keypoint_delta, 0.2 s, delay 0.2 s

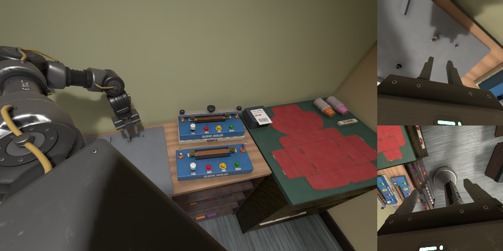R 427 228 -16, 0 100 0, 23 0 -97, 110. L -281 638 512, 0 100 -1, 85 0 53, 33. Head 40 49. Camera 1594, 0 75 66, 100 0 0

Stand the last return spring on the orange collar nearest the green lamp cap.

R501500500 L456526517504500497498500508
